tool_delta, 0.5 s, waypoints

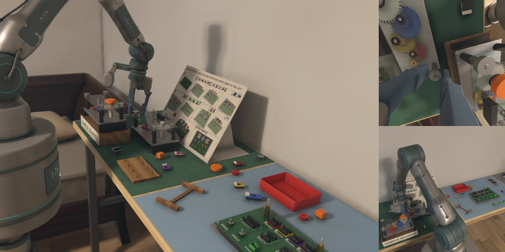R -210 461 1387, -15 99 1, -99 -15 -1, 30. Base. Camera 1363, 2 35 94, 100 -5 0

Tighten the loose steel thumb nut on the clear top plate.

R513492499500519372500 B500500500
